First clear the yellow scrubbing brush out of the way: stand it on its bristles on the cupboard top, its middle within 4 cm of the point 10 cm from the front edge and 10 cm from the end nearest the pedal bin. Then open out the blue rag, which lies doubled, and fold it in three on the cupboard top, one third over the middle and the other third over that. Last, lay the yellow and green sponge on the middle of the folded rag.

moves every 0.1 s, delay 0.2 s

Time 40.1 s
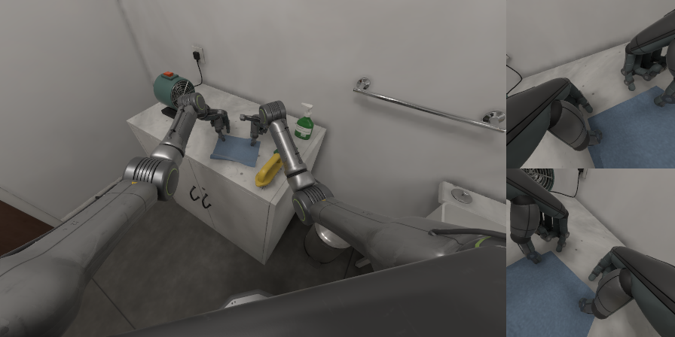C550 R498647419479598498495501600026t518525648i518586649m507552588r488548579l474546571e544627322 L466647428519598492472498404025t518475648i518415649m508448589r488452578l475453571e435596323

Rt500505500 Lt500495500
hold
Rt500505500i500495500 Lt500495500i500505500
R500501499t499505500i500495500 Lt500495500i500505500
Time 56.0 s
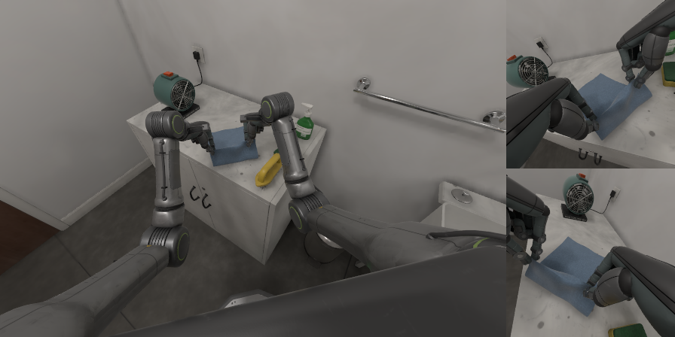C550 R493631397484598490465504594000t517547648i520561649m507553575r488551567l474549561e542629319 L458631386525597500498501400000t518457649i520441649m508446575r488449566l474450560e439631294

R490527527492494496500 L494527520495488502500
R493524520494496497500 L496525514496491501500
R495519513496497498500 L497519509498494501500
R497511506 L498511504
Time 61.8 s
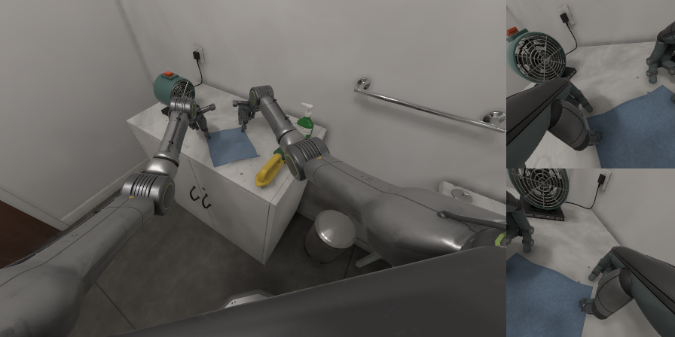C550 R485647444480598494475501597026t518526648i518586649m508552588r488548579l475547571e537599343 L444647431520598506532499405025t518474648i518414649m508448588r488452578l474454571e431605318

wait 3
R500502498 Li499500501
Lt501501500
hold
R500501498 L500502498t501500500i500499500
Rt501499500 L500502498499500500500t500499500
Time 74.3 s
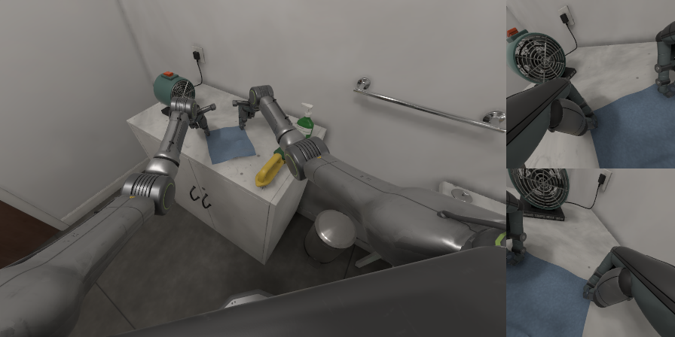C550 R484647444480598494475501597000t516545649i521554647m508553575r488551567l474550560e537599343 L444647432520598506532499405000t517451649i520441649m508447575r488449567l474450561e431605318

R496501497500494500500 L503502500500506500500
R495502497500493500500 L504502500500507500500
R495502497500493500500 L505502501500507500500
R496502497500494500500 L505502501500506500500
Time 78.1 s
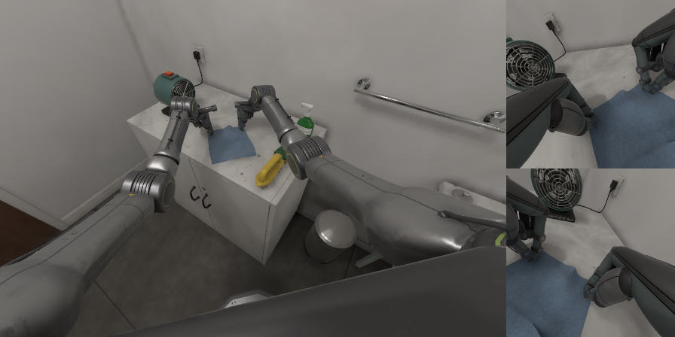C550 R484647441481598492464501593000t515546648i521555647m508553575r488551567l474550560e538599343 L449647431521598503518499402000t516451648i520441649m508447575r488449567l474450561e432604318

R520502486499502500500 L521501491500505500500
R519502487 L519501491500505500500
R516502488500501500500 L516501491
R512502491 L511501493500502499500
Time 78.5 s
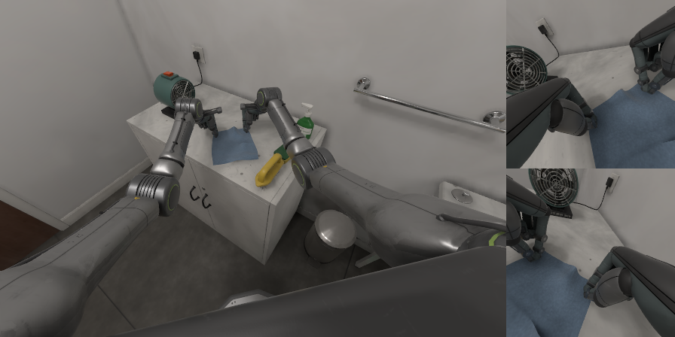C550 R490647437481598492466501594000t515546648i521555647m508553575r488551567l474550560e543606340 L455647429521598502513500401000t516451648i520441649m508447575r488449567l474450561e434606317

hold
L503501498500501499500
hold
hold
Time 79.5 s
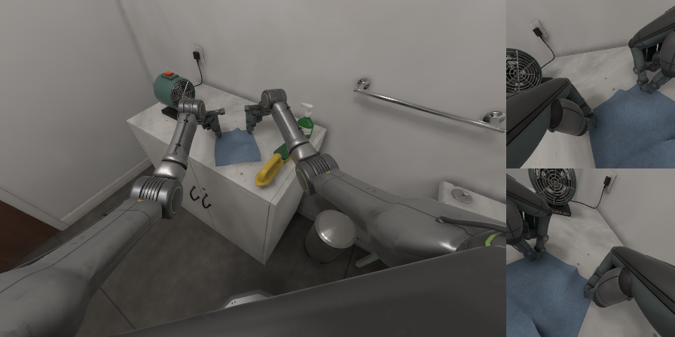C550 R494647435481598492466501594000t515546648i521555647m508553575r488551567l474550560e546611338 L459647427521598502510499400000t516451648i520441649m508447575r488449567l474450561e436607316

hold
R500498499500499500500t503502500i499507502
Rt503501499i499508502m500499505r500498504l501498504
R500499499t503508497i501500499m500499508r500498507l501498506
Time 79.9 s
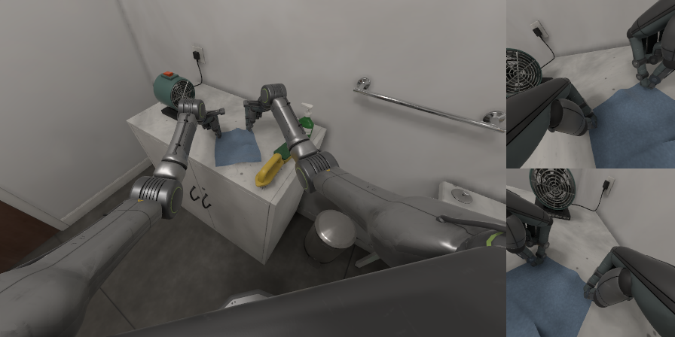C550 R493642435481598492466501594000t515546648i521555647m508553575r488551567l474550560e546609339 L459647427521598502510499401000t516451648i520441649m508447575r488449567l474450561e436607316

Rt503520492i503484493m500501500r500501500l501500500
Rt502510496i502491497m500500497r500501497
R498498499501498499500t501505498i500496499m500500497r500500498l500500498
R493495501502491498500t501495500i497506501m500499503r500499502l501499502
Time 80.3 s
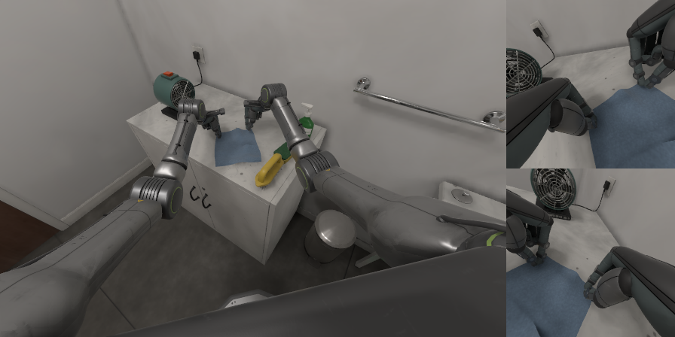C550 R493642435481598492466501594000t516548647i522560649m508553580r488550571l475548564e546609339 L459647427521598502510499401000t516451648i520441649m508447575r488449567l474450561e436607316

R487492502503484497500t501483501i499519502m500500507r500496505l500499504
R482492503504480496500t500477501i498527501m500500507r500498507l501498507
R481493503504478496500t500481501i498522500m500500507r500500505
R481495502503478496500t500491500i497511499m500499505r500501504l500499505
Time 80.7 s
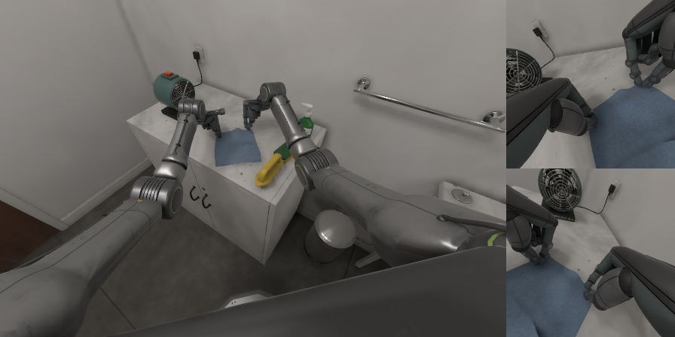C550 R491641435484598492458500591000t517542647i521566650m508552580r488549571l475548564e545607340 L459647427521598502510499401000t516451648i520441649m508447575r488449567l474450561e436607316

R483496502503480497500l500500502
R487497501503485497500i499500500r500500502
R491497500502490498500i500499500
Rt501501500
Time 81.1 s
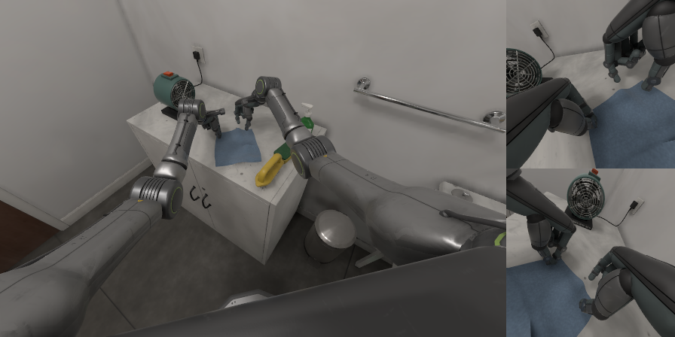C550 R486640437490599492437500577028t517524648i518588650m508552588r489548577l475546571e541598345 L459647427521598502510499400000t516451648i520441649m508447575r488449567l474450561e436607316

hold
Ri500499499
R500499498t500501500
hold
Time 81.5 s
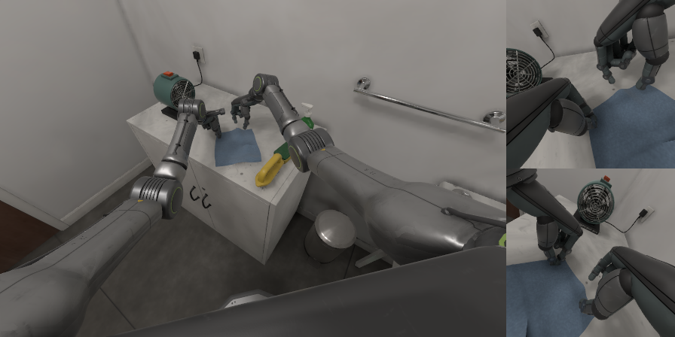C550 R483639437493600493430500571026t518525648i518586649m508551588r489548578l475546571e539594346 L459647427521598502510499400000t516451648i520441649m508447575r488449567l474450561e436607316

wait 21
R499508499500499500500
R499517500
R499521500
R499519499
R499511499
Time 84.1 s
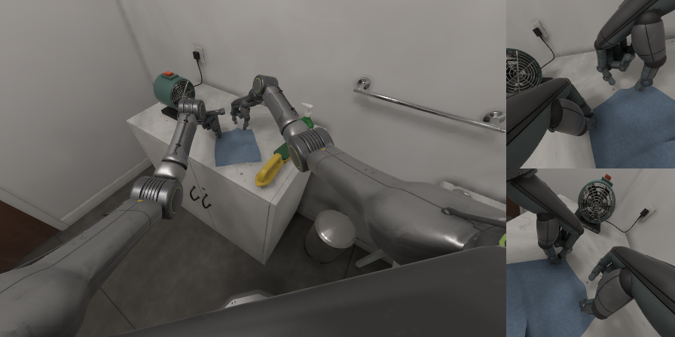C550 R483642438493599493430500571026t518525648i518586649m508551588r489548578l475546571e539594347 L459647427521598502510499401000t516451648i520441649m508447575r488449567l474450561e436607316

R500505498500500500500
hold
hold
hold
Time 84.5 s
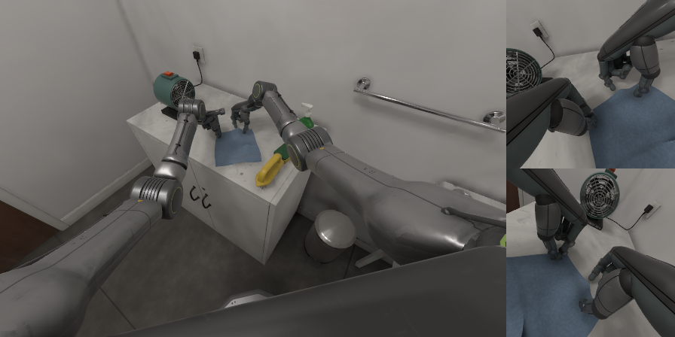C550 R483647438493599493430500571026t518525648i518586649m508551588r489548578l475546571e538593347 L459647427521598502510499401000t516451648i520441649m508447575r488449567l474450561e436607316

hold
hold
R500498497
hold
hold
R500499497
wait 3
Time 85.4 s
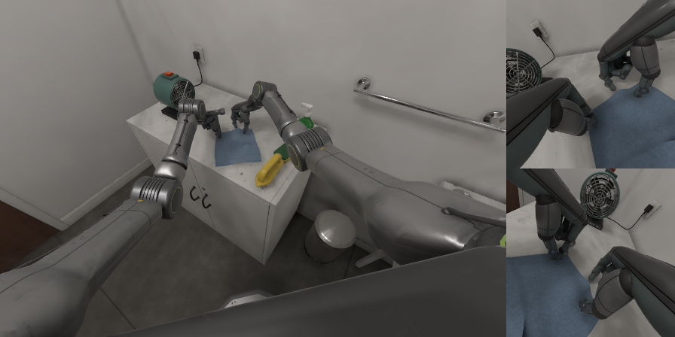C550 R483647438493599493430500571025t518526648i518586649m508551588r489548578l475546571e538593346 L459647427521598502510499400000t516451648i520441649m508447575r488449567l474450561e436607316

hold
hold
R500500497
R500501497
R500502497
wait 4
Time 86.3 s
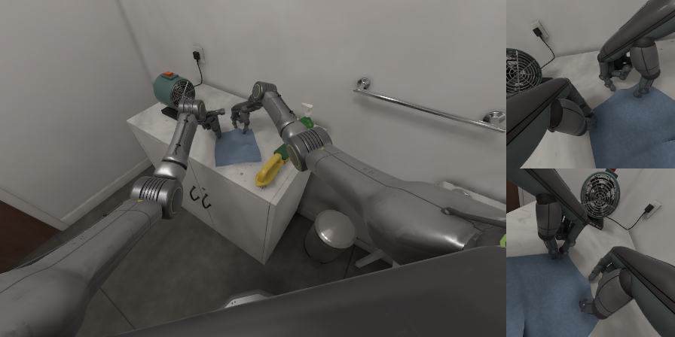C550 R483647438493599493430500571025t518526648i518586649m508551588r489548578l475546571e538593347 L459647427521598502510500400000t516451648i520441649m508447575r488449567l474450561e436607316

Rt501504500i500497500
R501501498t502517497i502484497m500500498r500500498l500501498
Rt503532491i504471492m500500496r500500496l501500497
R500500498t504539485i505465486l501500497
Rt503529488i504474489m500500496r500500497l501501497
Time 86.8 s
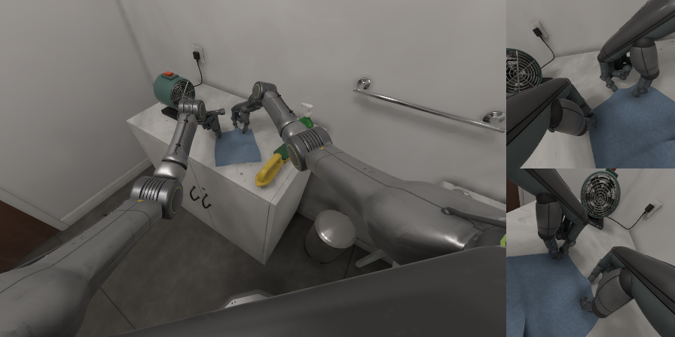C550 R483647438493599492430501571011t519535647i520576647m508551587r489548577l475547570e538593347 L459647427521598502510500400000t516451648i520441649m508447575r488449567l474450561e436607316

Ri503479491m500500496r499500497l501501497
R500499497t503525489i504478490m500500496r499500497l500501497
R500500497t504527488i505476489m500500496r500501497l500500497
R500501497t502527488i504476488m500500496r500501497l500500497
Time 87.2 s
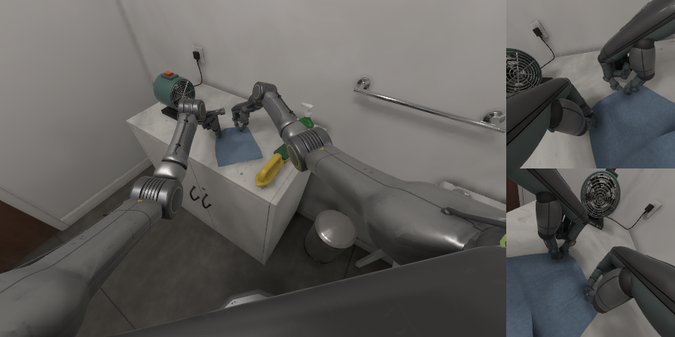C550 R483648438493599493430500571000t519548644i520564645m508552581r488548573l475548566e538593346 L459647427521598502510499401000t516451648i520441649m508447575r488449567l474450561e436607316

R500501497t503527487i505474487r500501497l500501497
Rt503528487i505473487m500501497r500501497
Rt503528486
Rt504529486i506472486m500501498r499501498l500501499
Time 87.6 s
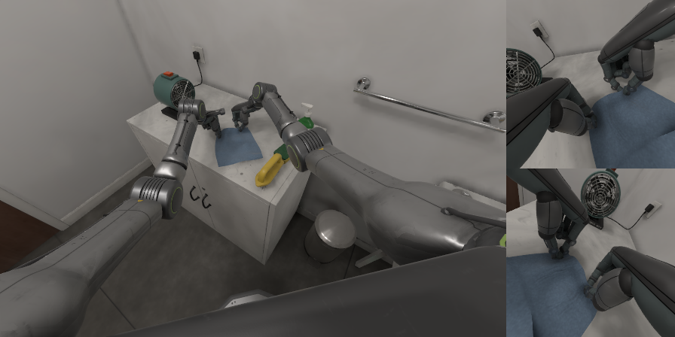C550 R483648438493599493430500571000t519550644i520563645m508552577r488549569l474548562e538593346 L459647427521598502510499400000t516451648i520441649m508447575r488449567l474450561e436607316

Rt504530485i506471484m500501499r499502499
hold
R501501498t504531485
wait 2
Ri506470484
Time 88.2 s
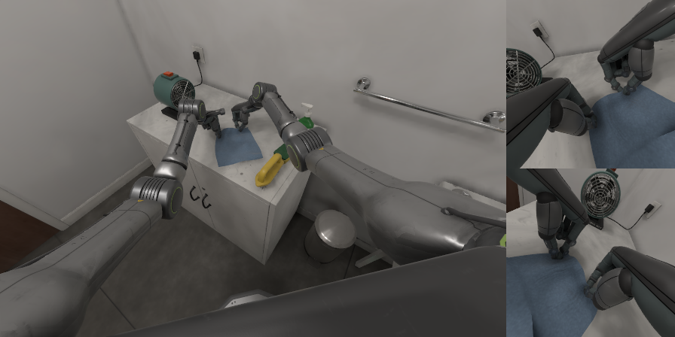C550 R483648438493599493429500571000t519551645i520563646m508553574r488551567l474550561e538593347 L459647427521598502510499400000t516451648i520441649m508447575r488449567l474450561e436607316

Rt504531484
hold
Rt504532484i506469483
hold
R501501497
hold
Rt504533483
Ri506468482
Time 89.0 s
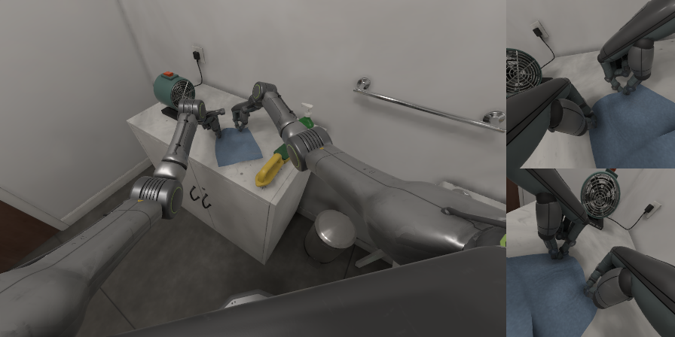C550 R483647438493599493429500571000t519551646i520563647m508553574r488551567l474550561e538593347 L459647427521598502510500400000t516451648i520441649m508447575r488449567l474450561e436607316

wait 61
Li509540476
hold
hold
hold
hold
hold
hold
hold
hold
hold
hold
hold
hold
hold
hold
hold
hold
hold
hold
hold
hold
hold
hold
hold
hold
hold
hold
hold
hold
hold
hold
hold
hold
hold
hold
hold
hold
hold
hold
hold
hold
hold
hold
hold
hold
hold
hold
hold
hold
hold
hold
R501501497499501500500 L501501498501500500500t507461480i508538478
R501501497499502501500 L501501498505500501500t505481490i503516492m500501504r500502503l501502502
R501501496498503502500 L501500498509500502500t502509499i499489499m500502510r500502504l501502507
R502501495498504502500 L501500498512500502500t502522500i498474500m500500509r500502509
R502501494498505502500 L500499498511500502500t501522501i498476501r500501505l500501504
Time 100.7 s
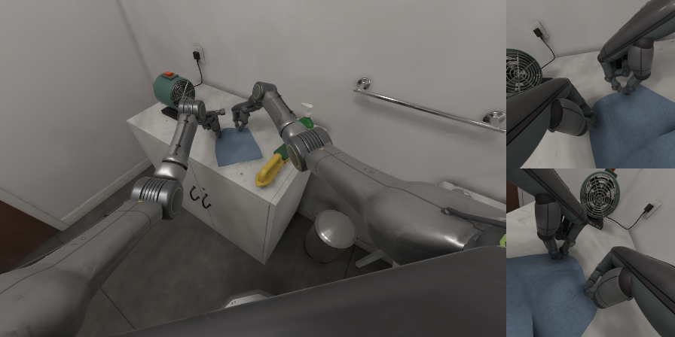C550 R483647438492599492430500572000t519551646i520563647m508553574r488551567l474550561e538593347 L459647427521598503510501401000t516451648i520441649m508447576r488450567l474451561e437608315

R502500494498505502500 L500500499t501520501i499483501m500500503l500500502
R501500495498505502500 Lt500515500m500500503r500500502l500500502
R501501496498504502500 L500502500501500501500t500513500
R501501496498504502500 L500502500t500511501m500500502r500500502l500500502
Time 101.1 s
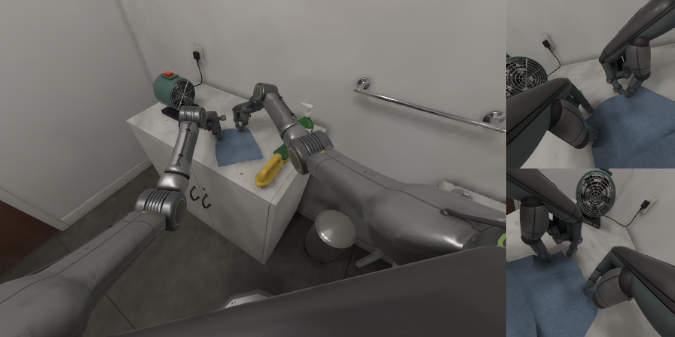C550 R483647437489599491434500575000t519551646i520563647m508553574r488551567l474550561e539596345 L459646428519597514510513401019t518468647i518416649m508447585r488452575l474453568e438614311

R502501495498504503500 L500502500t500510501r500500502l501500502
R502501495498505503500 L500501500t499509502
R502500495498505503500 L500501500l501501501
R502500495498505502500 L501501501500502500500
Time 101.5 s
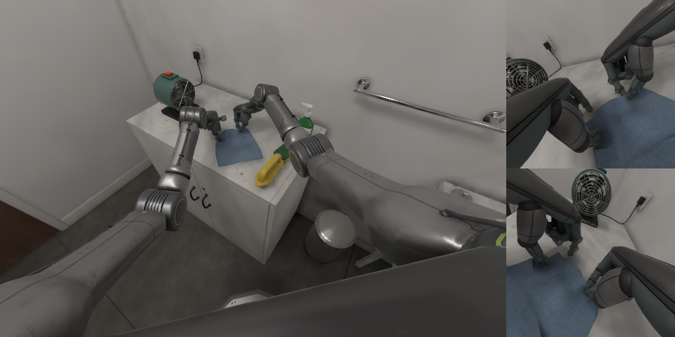C550 R483647436486598489437500578000t519551646i520563647m508553574r488551567l474550561e540598345 L459646428518597515510514401026t519475647i518414649m508448588r488452577l474453570e438614311

R501501495498505502500 L502501501500507501500t499506501
R501501495498504502500 L503501501500512501500t499505501
R501500496498504502500 L503501501500515500500t499503501
R501500496498504502500 L503502501500516500500
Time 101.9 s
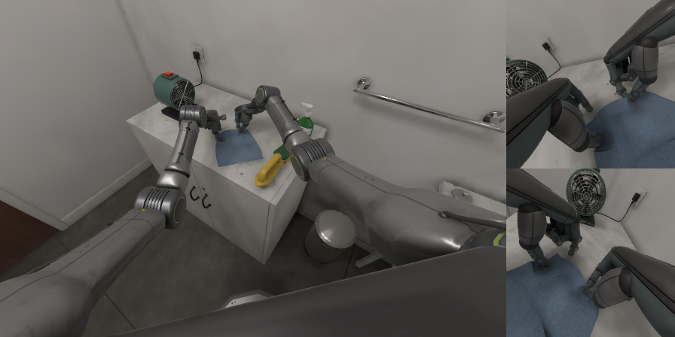C550 R484647435483598488442500581000t519551646i520563647m508553574r488551567l474550561e541601343 L459646429518597515507513401029t518478648i518414649m508448588r488452578l475454571e438613312

L503502501497517500500t499500500
L504502500495517501500t499499500
R500501499 L504502500493517502500t498497500
L503502500492517502500t498496499
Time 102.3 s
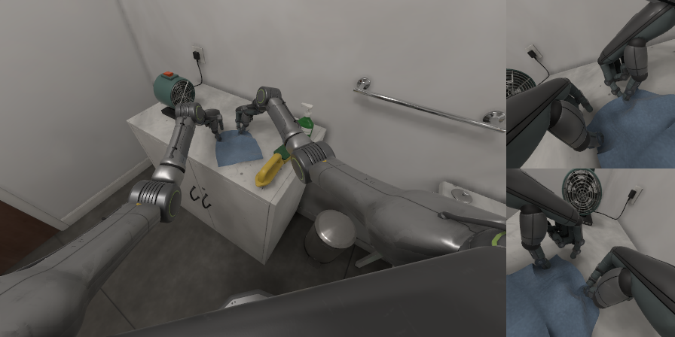C550 R484647434480597487446500584000t519551646i520563647m508553574r488551567l474550561e542603342 L460646430519598510489512401031t518480649i518414649m508448588r488452578l475454571e434609315

L504501500492517502500t498496499
R501500498 L503500500494515502500t498496499
L502498499496510502500t499496499
Lt500498500
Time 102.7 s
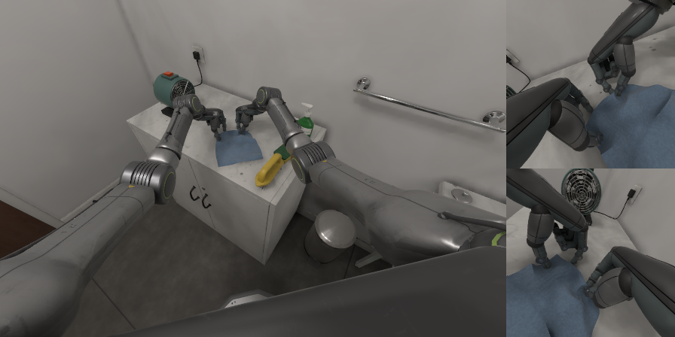C550 R484647434480597486446500584000t519551646i520563647m508553574r488551567l474550561e542603342 L462647430517598497470502405029t518478648i518414649m508448588r488452578l475454571e433596323

Lt501494499i500506499m500500499r500500499l500500499
R500500498 Lt502489498i501512498m500500496r500500496l500500497
Lt501501500i500499500m499500500r500500501l500499500
L500499496t500505501l500500501
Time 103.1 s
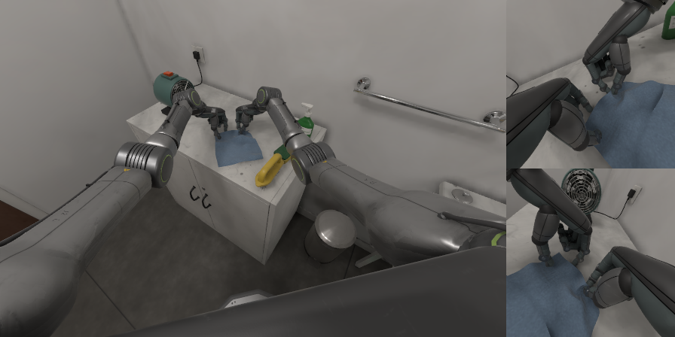C550 R484647434480597486446500584000t519551646i520563647m508553574r488551567l474550561e542603342 L462647430515599492462498408024t517473648i518415649m508448588r488452578l475454571e433587327

L500499496i499493501
Lm500500501
hold
hold
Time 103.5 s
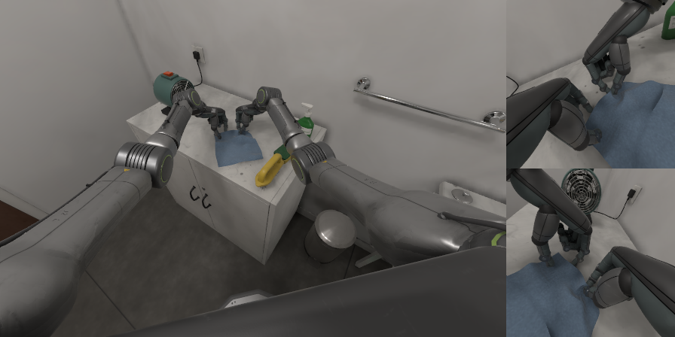C550 R484647434480597486446500584000t519551646i520563647m508553574r488551567l474550561e542603342 L462647430515599492462498408024t518474648i518415649m507448588r488452579l474454571e433587327

R500492499
R500484501
R500478502
R499478501
R499484500
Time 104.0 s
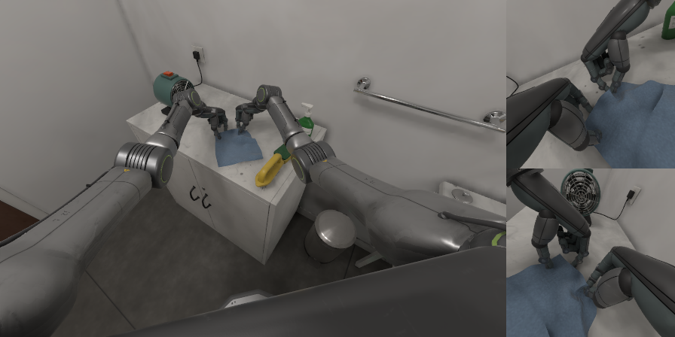C550 R484645434480597486446501584000t519551646i520563647m508553574r488551567l474550561e542602342 L462647430515599492462498408025t518474648i518414649m507448588r488452579l474454571e433587326

hold
R500496498
hold
hold
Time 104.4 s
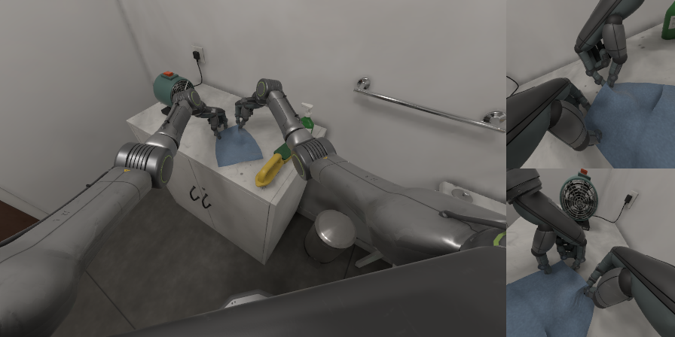C550 R484640435480597486446500584000t519551646i520563647m508553574r488551567l474550561e542600343 L462647430515599492462498408025t518474648i518414649m507448588r488452579l474454571e433587327

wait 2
L500498495t500496500i500503500
L499498494t500495500i500504500
L499498493t500495500
Lt500496500i499504500
L499497495t500496500i499504500
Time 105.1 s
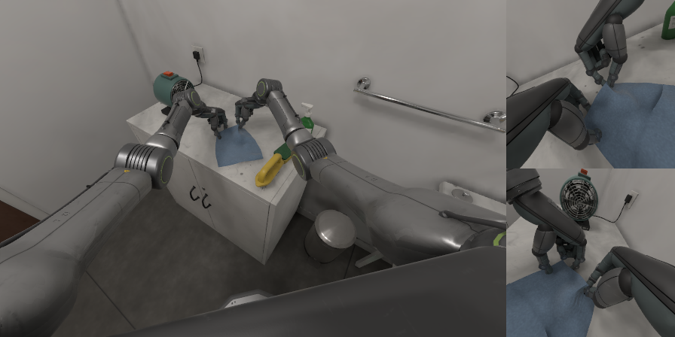C550 R484640435480597486446501584000t519551646i520563647m508553574r488551567l474550561e542600343 L462647430515599492462498408021t518471648i518416649m507448588r488452579l474454571e433588326

Li500504500
Lt500496500i500505500
Lt500496500i500505500
Li500505500
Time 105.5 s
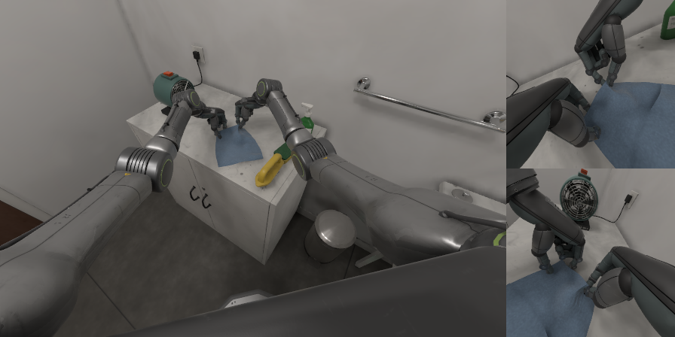C550 R484640435480597486446501584000t519551646i520563647m508553574r488551567l474550561e542600343 L462646429515599492462498408014t518467648i518420649m507448588r488452579l474454571e433590325

Lt500496500i501505500
Lt500496500i501505500
Lt500496500i501505500
Lt500496500i500505500
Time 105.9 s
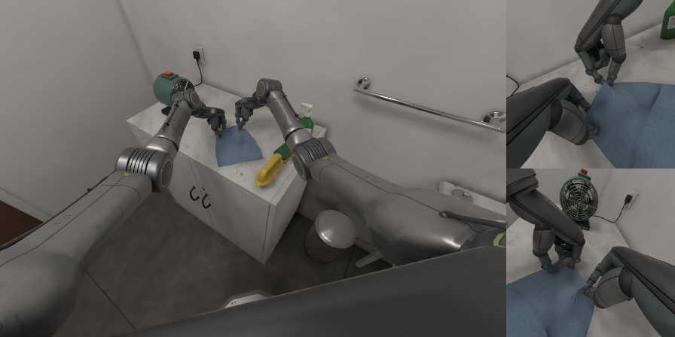C550 R484640435480597486446501584000t519551646i520563647m508553574r488551567l474550561e542600343 L462646429515599492462498408007t518462648i518426649m507448588r488452579l474454571e433590325

Lt500496500i500505500
L500497495t499496500i500505500
Lt500496500i501506500
Lt500496500i501506500
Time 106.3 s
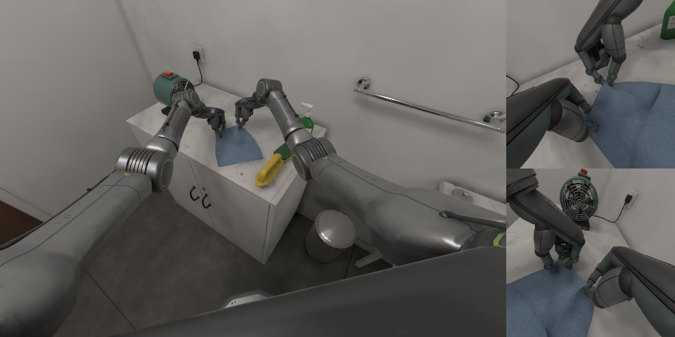C550 R484640435480597486446501584000t519551646i520563647m508553574r488551567l474550561e542600343 L462646429515599492462498408000t518457648i519432650m507448588r488452579l474454571e433590325

Lt500496500i501506499
Lt500495500i501506498
Lt500494499i500502499
Lt500493498i501507498
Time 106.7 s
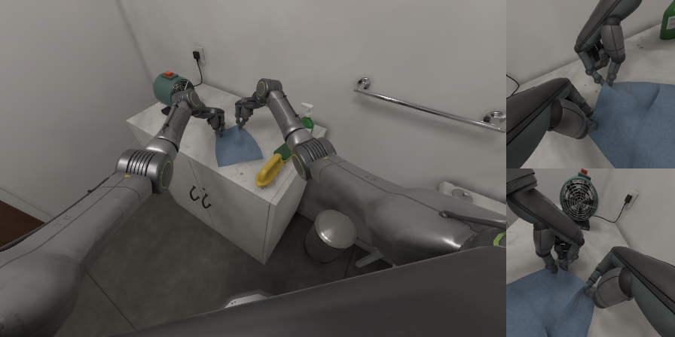C550 R484640435480597486446501584000t519551646i520563647m508553574r488551567l474550561e542600343 L462646428515599492462498408000t518454649i520437650m507448588r488452579l474454571e432591325

Lt502479491i504523491m500500497r500500497l501499498
Lt504465483i507537481m500500496l501499497
Lt506459478i509542476r500500496
Lm500500496r500500496l501500497
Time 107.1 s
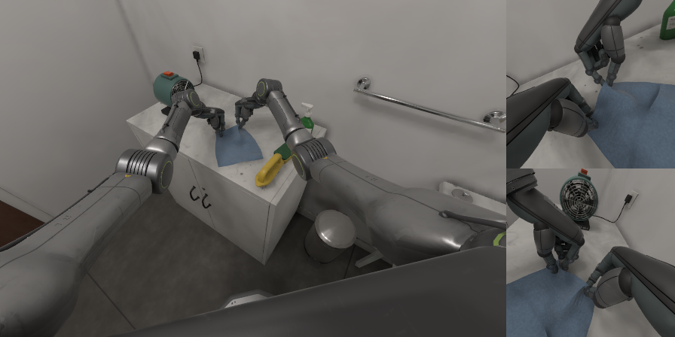C550 R484640435480597486446501584000t519551646i520563647m508553574r488551567l474550561e542600343 L462646428515599492462498408000t518453649i520438650m507448587r488452578l475454570e432591325

R500498498 L500498496m500500496l501500497
R502495496501502499500 L500492495500498498500r500500497
R503491493502505498500 L500486493500497496500t505460479m500500496r500499497l500500497
R504489491502507497500 L500481491500496495500r500499497
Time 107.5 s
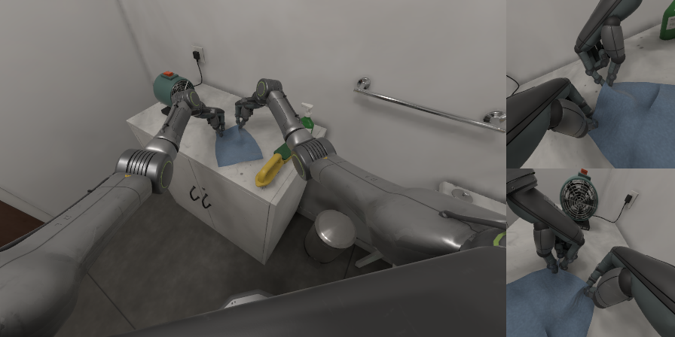C550 R484640435480597486446501584000t519551646i520563647m508553574r488551567l474550561e542600343 L462646428515599492462498408000t518452648i520439649m507448582r489452573l475453566e432591325

R505487490502508497500 L500480490499495495500m501500497r499499497l500499497
R505488490502508496500 L501480488499495495500m501500497r499499497
R505489490502508496500 L501481488499495495500m500499497l500499498
R504490490502507497500 L501484487499495495500r500499498l500499499
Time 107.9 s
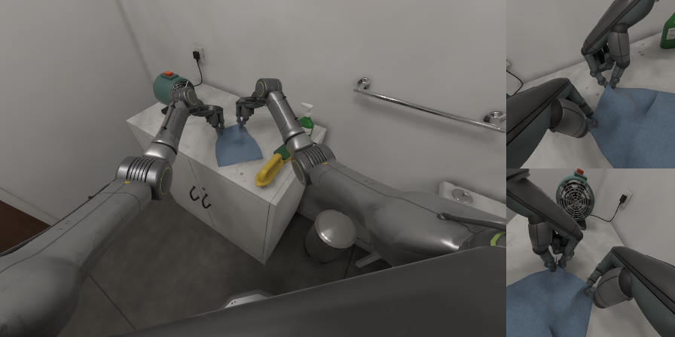C550 R485638433482598490452500588000t519551646i520563647m508553574r488551567l474550561e543605341 L462641427520598493466500406000t518452648i520439649m507448578r489451570l475452563e431596323

R504491491502506497500 L501486488499496496500r500498498l500499499
R503493494501504498500 L500490491l500499499
hold
hold
